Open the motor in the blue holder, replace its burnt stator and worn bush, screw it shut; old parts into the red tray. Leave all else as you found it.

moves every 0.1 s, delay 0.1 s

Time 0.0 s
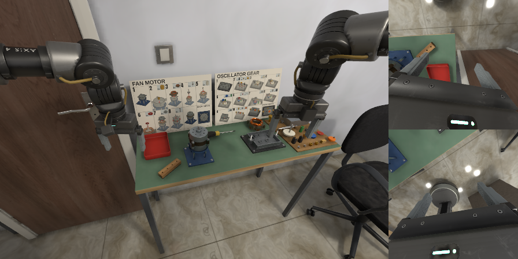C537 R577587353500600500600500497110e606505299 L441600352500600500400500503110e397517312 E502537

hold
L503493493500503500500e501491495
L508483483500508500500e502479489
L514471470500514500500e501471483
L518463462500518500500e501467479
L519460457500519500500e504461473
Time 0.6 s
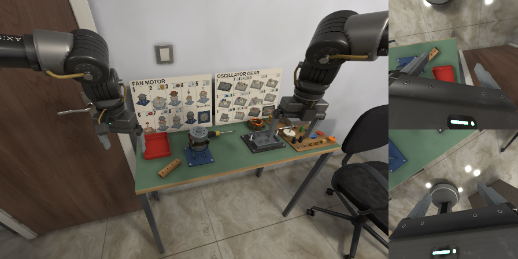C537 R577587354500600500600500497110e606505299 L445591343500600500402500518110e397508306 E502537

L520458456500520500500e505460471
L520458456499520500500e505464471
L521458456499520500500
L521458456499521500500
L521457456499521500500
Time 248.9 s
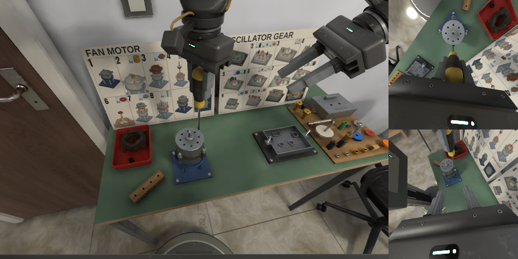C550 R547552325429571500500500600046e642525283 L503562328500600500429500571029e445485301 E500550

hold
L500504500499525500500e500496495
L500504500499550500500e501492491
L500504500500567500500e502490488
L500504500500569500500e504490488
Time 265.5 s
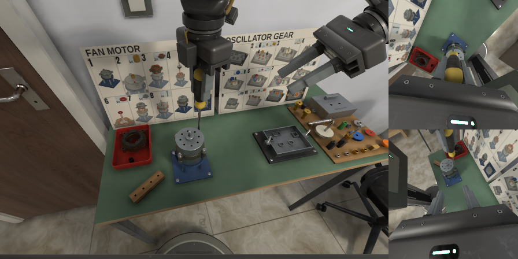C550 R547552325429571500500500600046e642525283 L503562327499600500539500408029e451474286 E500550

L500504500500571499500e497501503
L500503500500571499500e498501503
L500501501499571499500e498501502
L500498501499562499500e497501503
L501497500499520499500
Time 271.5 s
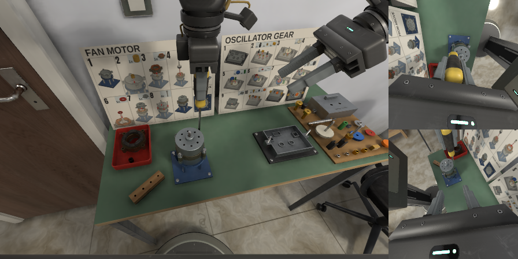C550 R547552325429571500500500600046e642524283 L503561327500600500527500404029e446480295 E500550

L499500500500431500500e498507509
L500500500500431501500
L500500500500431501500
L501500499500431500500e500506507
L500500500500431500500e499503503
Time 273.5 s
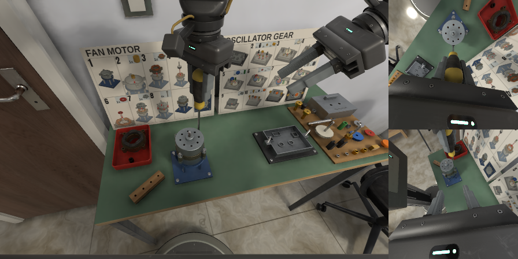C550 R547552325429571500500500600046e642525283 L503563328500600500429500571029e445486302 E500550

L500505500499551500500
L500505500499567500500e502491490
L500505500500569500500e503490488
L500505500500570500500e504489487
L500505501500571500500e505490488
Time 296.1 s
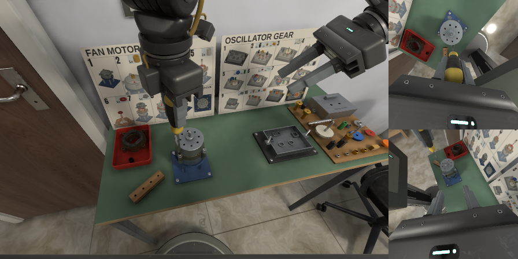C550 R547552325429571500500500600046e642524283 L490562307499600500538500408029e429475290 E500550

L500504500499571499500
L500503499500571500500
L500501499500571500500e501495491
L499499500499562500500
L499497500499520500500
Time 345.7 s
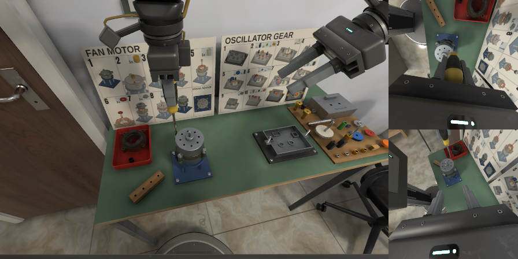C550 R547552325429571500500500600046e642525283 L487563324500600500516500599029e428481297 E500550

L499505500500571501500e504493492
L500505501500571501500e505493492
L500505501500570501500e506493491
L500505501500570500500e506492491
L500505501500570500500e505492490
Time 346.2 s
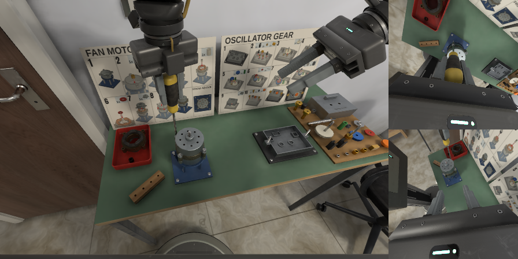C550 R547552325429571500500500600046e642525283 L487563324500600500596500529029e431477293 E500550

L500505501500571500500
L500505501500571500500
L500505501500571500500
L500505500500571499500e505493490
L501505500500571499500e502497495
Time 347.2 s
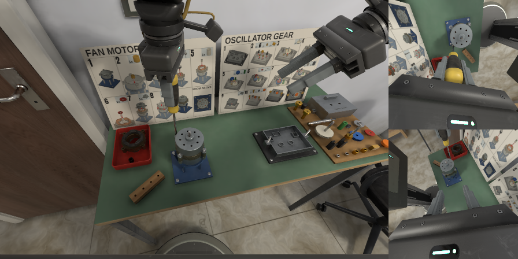C550 R547552325429571500500500600046e642525283 L487563324500600500464500407029e434473287 E500550

L500500501500484500500e501500500
hold
hold
hold
hold
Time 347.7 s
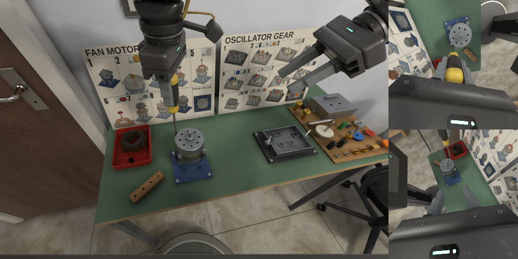C550 R547552325429571500500500600046e642525283 L487563324500600500477500403029e434473286 E500550

L499486500501489500500
L499473500501477500500
L500459499501458500500
L502459496500444501500
L507472494500436501500
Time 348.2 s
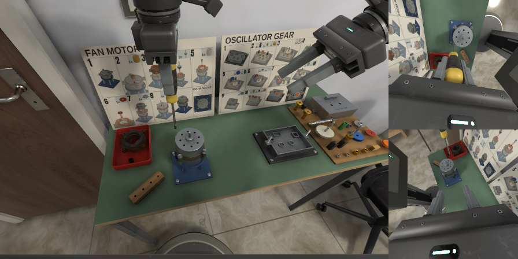C550 R547552325429571500500500600046e642525283 L487551324500600501524501403029e433471283 E500550

L511483494500434500500
L514493492500433500500
L516497490500433500500e507507511
L517500488500433500500e509508512
L517500488500433500500e509508512
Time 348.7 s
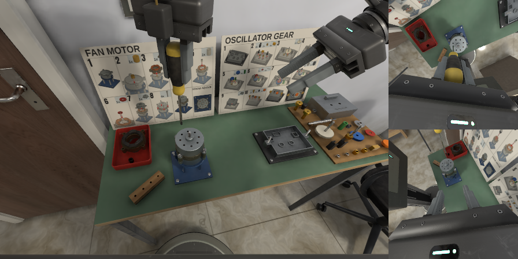C550 R547552325430571500500500600046e642525283 L493547320499600500597501475029e436473286 E500550

L518501488499433500500e509509513
L518500489499433500500e511505506
L517500489500433500500e512503503
L517500488500433500500e511500499
L517501488500432500500e510501500
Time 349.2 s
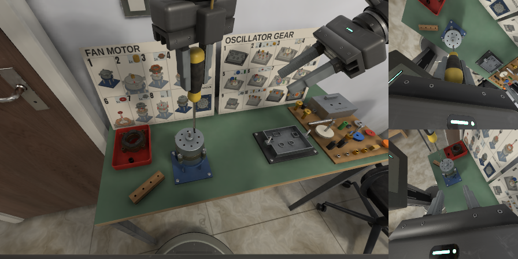C550 R547552325429571500500500600046e642524283 L501547314500600499567501575029e441475289 E500550

L515503490500433500500e510502501
L512510493500433500500e507508509
L508517495500433500500e503509513
L503523497500436500500e499513519
L501525499500441500500e498517522
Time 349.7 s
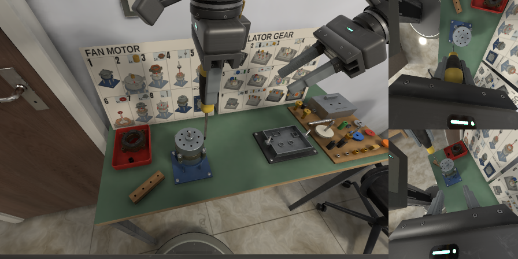C550 R547552325429571500500500600046e642525283 L507553311500600500465500594029e444478293 E500550

L500523500500456499500e497518521
L500519500500473499500e498514515
L499511500500488500500
hold
L500500499500499500500
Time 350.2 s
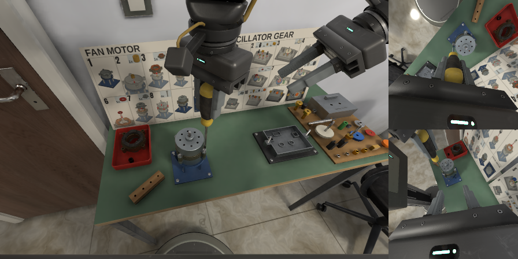C550 R547552325429571500500500600046e642524283 L506560311500600500429500570029e443483299 E500550

hold
L500500500
hold
hold
L499501500
L499502500500500501500
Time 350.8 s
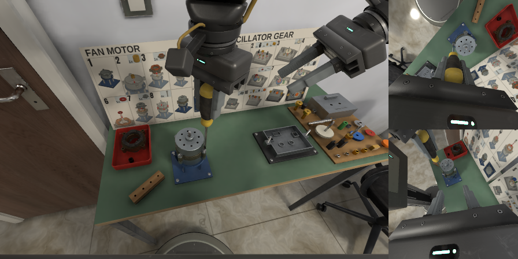C550 R547552325429571500500500600046e642524283 L507560311501600500429501570029e443484300 E500550

L499505500
L500508500500505501500
L500507500500525500500
L499504500500549500500
L499504500500565500500e500492491
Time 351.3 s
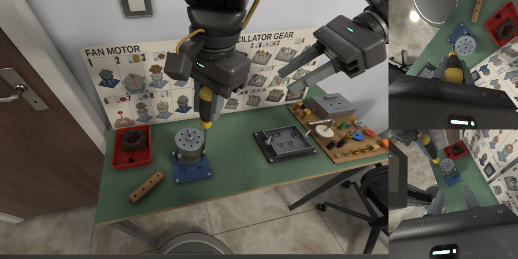C550 R547552325429571500500500600046e642525283 L506562311500600500443500582029e444484300 E500550

L499504501500569501500e501490489
L499504501500570501500e502490488
L499504501500570501500e503491489
L499504501500570501500e503491488
L500504501500570500500e504491488
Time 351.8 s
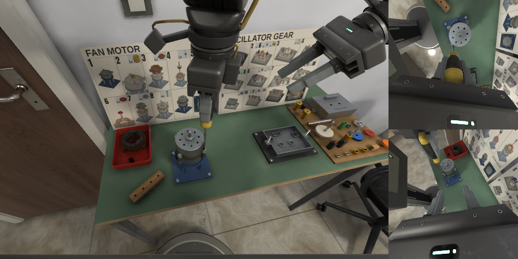C550 R547552325429571500500500600046e642525283 L506562311500600500548500588029e444479294 E500550

L500504501501570500500
L500504500501570500500
L500504500501570500500
L500504501501570500500e505491486
L500504501501570500500
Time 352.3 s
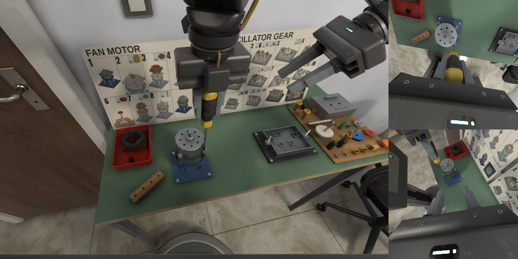C550 R547552325429571500500500600046e642525283 L506562311500600500600500495029e445475289 E500550

L501504501501570500500
L501504500501570500500
L501504501500570500500e507493486
L500504500500570500500
L500504500500570499500
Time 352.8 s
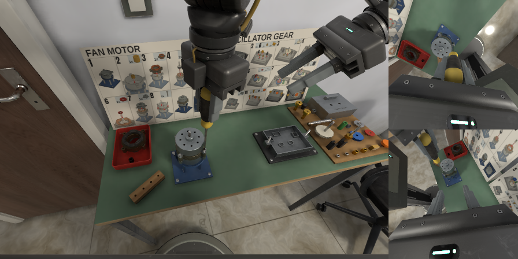C550 R547552325429571500500500600046e642525283 L507562311500600500539500408029e448471282 E500550

L500504500501570499500e503497495
L500503500500570500500e503498497
L500501500500570500500e501500500
L500498500500562500500
L500497501500520500500
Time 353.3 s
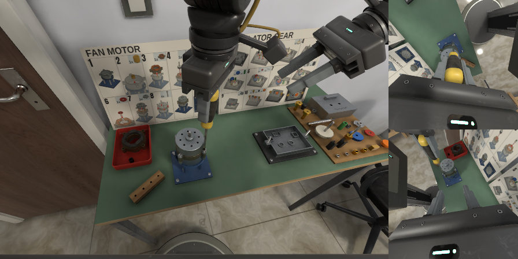C550 R547552325429571500500500600046e642525283 L506562311500600500434500425029e449470279 E500550

L500496501500473500500
L500497501500440500500
L500498500500432500500
L499500500500431500500
L500500500501431500500e495507513
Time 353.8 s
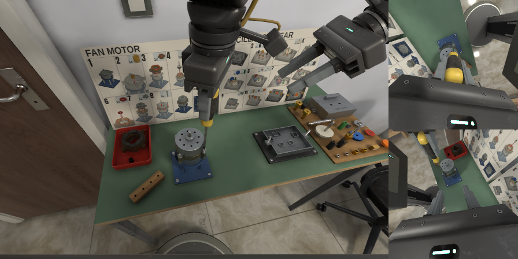C550 R547552325429571500500500600046e642524283 L506561311500600500483500401029e446472284 E500550

L500500500501431500500
L500500499500432500500
L500500499500432500500e497508512
L499500500500431500500
L500500500500431500500
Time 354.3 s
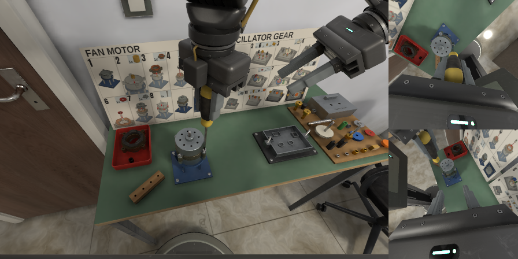C550 R547552325429571500500500600046e642525283 L506561311500600500581500442029e445476290 E500550

L500500500500431500500e499509512
L500500500500431500500
L500500500500431500500
L500500499500431500500e500506508
L500500499500431500500
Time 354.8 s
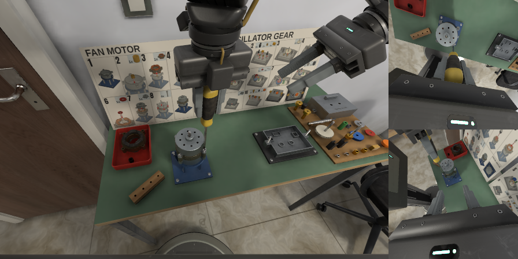C550 R547552325429571500500500600046e642524283 L506561311500600500588500548029e444481296 E500550

L500499499500431500500e501506507
L500500500500431500500
L500500501499431500500e500504504
L500500500499431500500e500502502
L500499500500431500500e500501501
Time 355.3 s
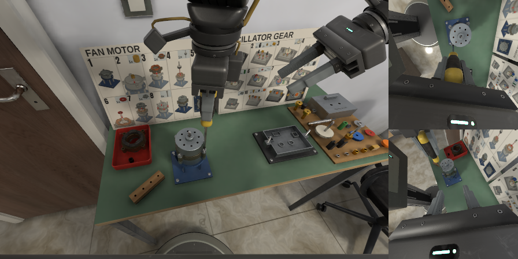C550 R547552325429571500500500600046e642525283 L507561311500600500494500600029e444483299 E500550

L500499499500435500500e500503504
L500500500500455500500
hold
hold
hold
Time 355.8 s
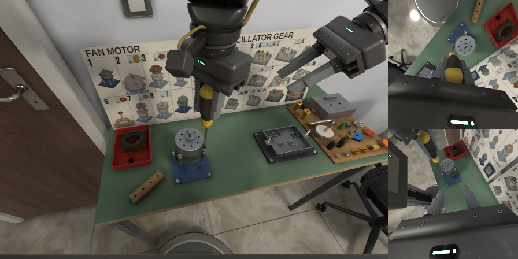C550 R547552325429571500500500600046e642525283 L507561311500600499429500571029e444484300 E500550

L499499499500500500500
hold
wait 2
L500501500
L500504500
L499507499
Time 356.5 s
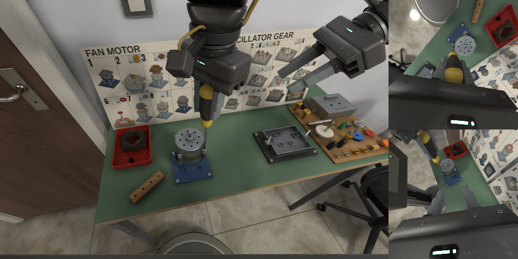C550 R547552325429571500500500600046e642525283 L506561311500600499429500571029e444484300 E500550

L499506500
hold
hold
hold
L500504500500524500500
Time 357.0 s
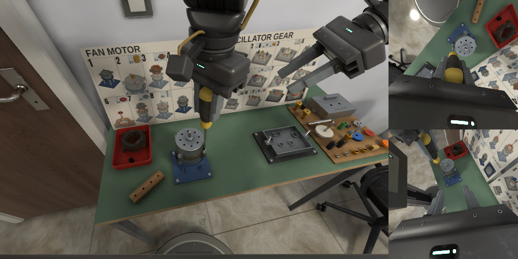C550 R547552325429571500500500600046e642525283 L506562311500600499429500571029e444485301 E500550

L499504500500549500500e500494492
L499504500500567500500e500491489
L499504500500570500500e501490489
L500504500500570501500e502491490
L500504501500570501500e503491489
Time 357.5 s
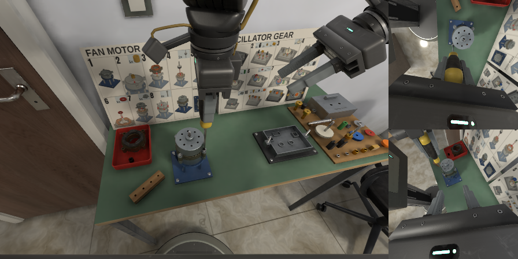C550 R547552325429571500500500600046e642525283 L506562311500600500516500599029e444481296 E500550

L500504501500570501500e503492489
L500504501500570500500e502491488
L500504500501570500500
L500504501501570500500
L500504501501570500500
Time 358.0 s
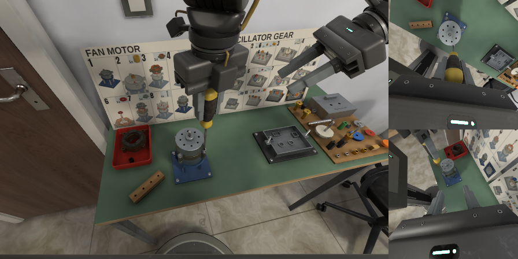C550 R547552325429571500500500600046e642525283 L506562311500600500596500529029e445476291 E500550

L500504501500570500500e504492487
L500504501500570500500
L500504500501570500500
L501504500501570500500
L501504500500570500500e506493487
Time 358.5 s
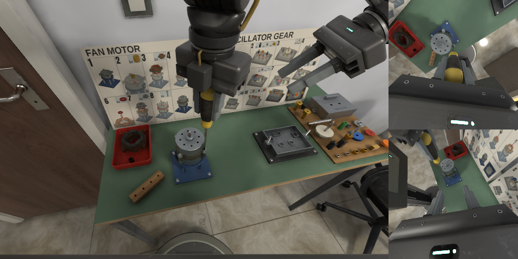C550 R547552325429571500500500600046e642525283 L506562311500600500567500426029e447472285 E500550

L501504501500570500500e507493486
L500504500500570499500e506493487
L500504500500569499500e502497495
L500503500500570500500e500500499
L500501500500570500500e499501502
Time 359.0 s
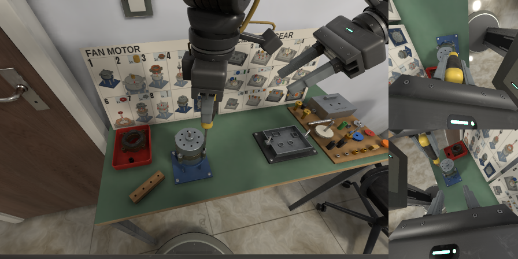C550 R547552325429571500500500600046e642525283 L507562311500600500462500407029e449470280 E500550

L500498501500562500500e497501503
L499497501500520499500
L500496501500472499500
L500497500500440500500
L500499500500432500500
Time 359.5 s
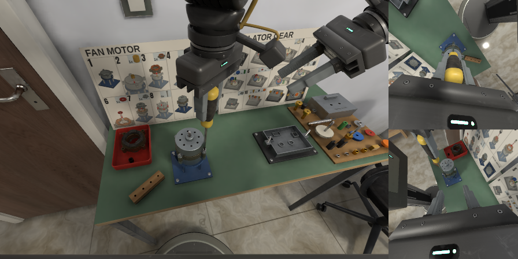C550 R547552325429571500500500600046e642525283 L507561311501600500452500412029e447472283 E500550

L500500500500431500500
L500500500500431500500
L500499500500431500500
L499500500500431500500
L500500500500431500500e498508512
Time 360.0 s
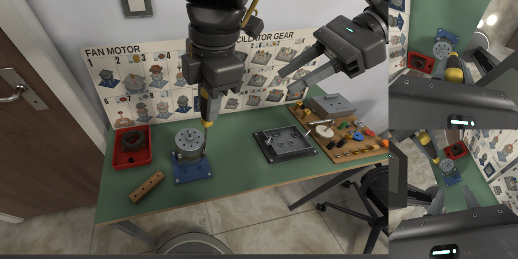C550 R547552325429571500500500600046e642525283 L507561311501600500557500418029e444476290 E500550

L500500500500431500500
L500499500500431500500
L499500500500431500500
L499500500500431500500e500508509
L499500500500431500500e501505505
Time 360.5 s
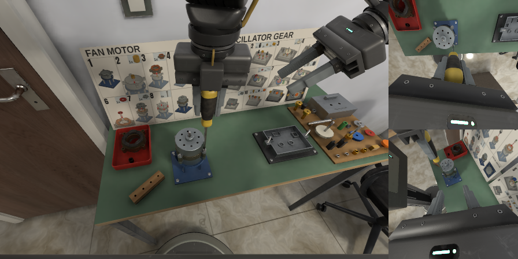C550 R547552325429571500500500600046e642525283 L506561311500600501599500516029e444480296 E500550

L500500499500431500500
L500500499499430500500
L500500500499431500500e501506507
L499500500499431500500e501501501
L499500500500431501500e501500500
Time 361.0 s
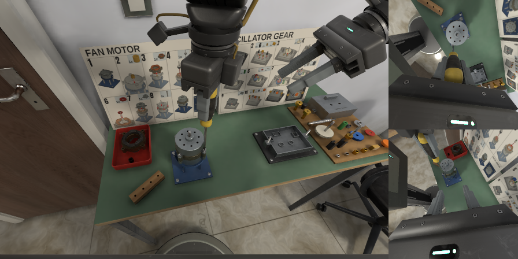C550 R547552325429571500500500600046e642524283 L506561311500600500528500596029e444483298 E500550

L500500499500431500500e500499499
L500503499500431500500
L500507500500435500500
L500506500500456500500e500509509
L500504500500479500500e500504504
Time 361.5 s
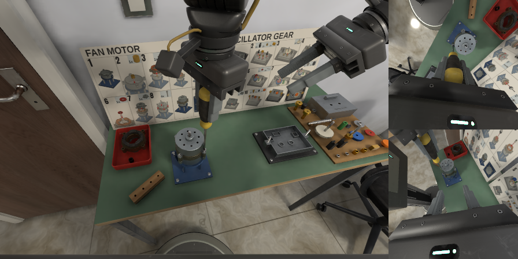C550 R547552325429571500500500600046e642525283 L506562311500600500432500574029e444485301 E500550

Le499501501
hold
hold
L499504501499526500500
L499504501499551500500e500494494
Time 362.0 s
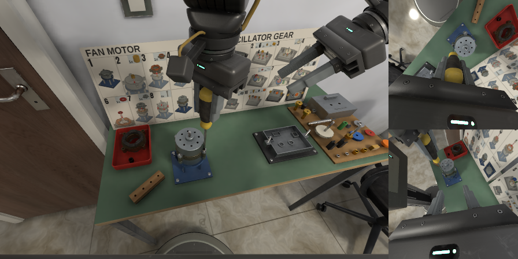C550 R547552325429571500500500600046e642525283 L506562311500600500434500576029e444485301 E500550

L499504500500567500500e500491490
L500504500500570500500e501490489
L500504500500571500500e502491489
L500504501500571501500
L500504501500571500500
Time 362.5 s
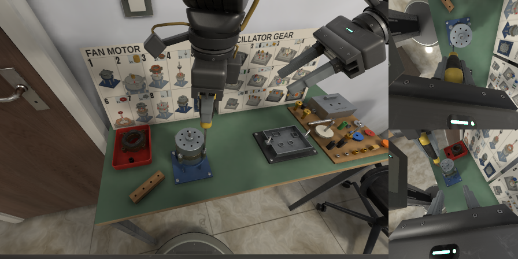C550 R547552325429571500500500600046e642525283 L506562311500600500537500593029e444480296 E500550

L500504501500571500500
L500504500500571500500e503491488
L500504500501571500500e504490486
L500504500501571500500e504490486
L500504500501571500500e504492488
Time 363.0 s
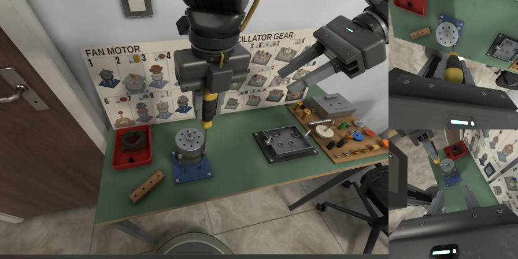C550 R547552325429571500500500600046e642525283 L506562311500600500600500506029e445476290 E500550

L500504501500570500500e505493488
L500504501500570500500e505493487
L500504500500571500500e505493487
L500504500501571500500e505493487
L500504500501570500500e506493488
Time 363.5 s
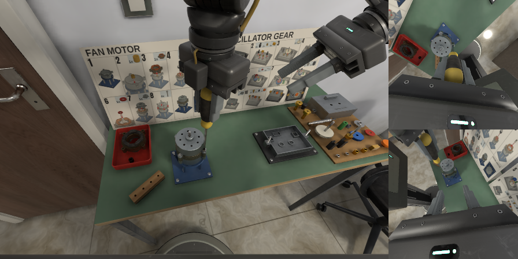C550 R547552325429571500500500600046e642525283 L506562311500600500549500413029e447472283 E500550

L500504500500570500500e507494488
L500504500500570500500e504497493
L500503500500571500500e503498495
L500501500500571500500e500500499
L500498500499563500500
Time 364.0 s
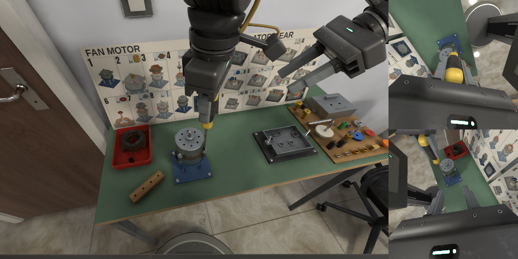C550 R547552325429571500500500600046e642525283 L506562311500600500443500418029e449470279 E500550

L500497501499521499500
L500496500500474499500
L500497500500441500500
L500498500500432500500
L500500500500430500500
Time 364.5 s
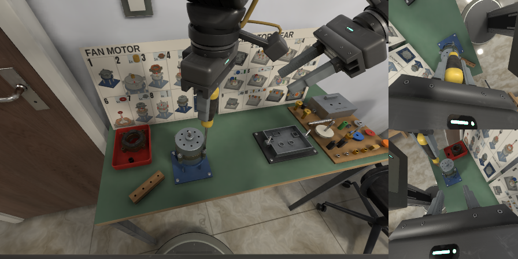C550 R547552325429571500500500600046e642524283 L507561311501600500472500404029e447472283 E500550

L500500500500431500500
L499500500500432501500
L500500500500432500500e498507512
L500500500500431500500
L500500500500431500500
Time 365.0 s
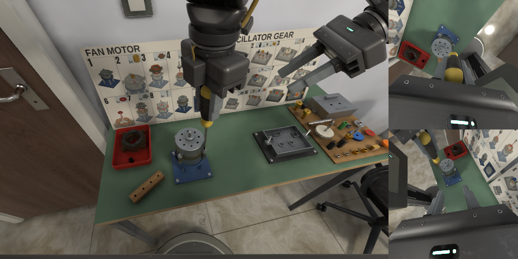C550 R547552325429571500500500600046e642525283 L507561311501600500574500433029e445476290 E500550

L499500500500431500500
L499500500500431501500e500508511
L500500500500431501500
L500500500500431500500
L500500500500431500500e499507508
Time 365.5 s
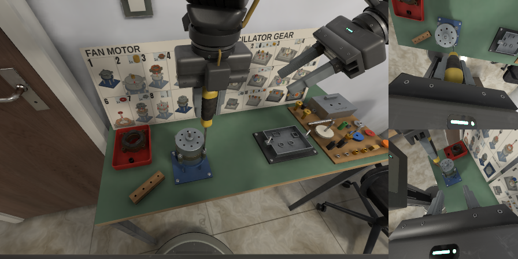C550 R547552325429571500500500600046e642525283 L506562311500600500592500538029e444480296 E500550

L499500500500431500500
L499500499500432500500e500506506
L500500499500431500500
L500500499500431500500e500502502
L500500500500431500500
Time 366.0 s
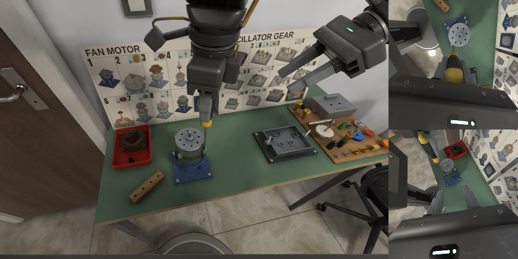C550 R547552325429571500500500600046e642524283 L506561311500600500506500600029e444483299 E500550

L499503500500430500500e500505505
L500506499500435500500e499507508
L500506500500456500500e499504505
L500505500500480500500e500502502
hold
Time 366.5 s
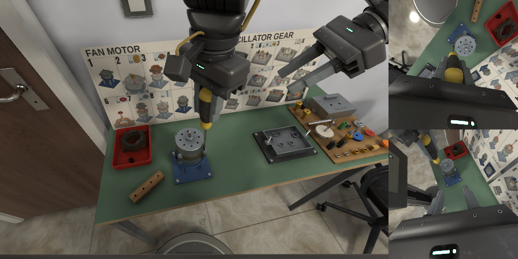C550 R547552325429571500500500600046e642525283 L506563311500600500430500571029e444485301 E500550

hold
hold
L499504500500525500500
L499504500500550500500
L499504500500567500500e500492491
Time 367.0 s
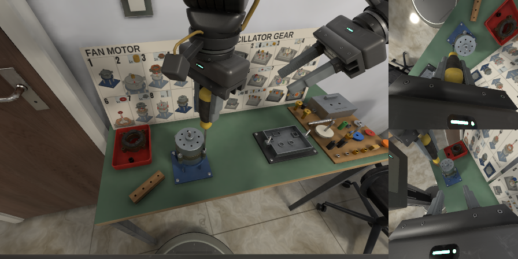C550 R547552325429571500500500600046e642525283 L506562311500600500451500587029e444484300 E500550

L500504501500570500500e502490489
L500504501500571501500
L500504501500571501500
L500504501500571500500
L500504501500571500500e503491488
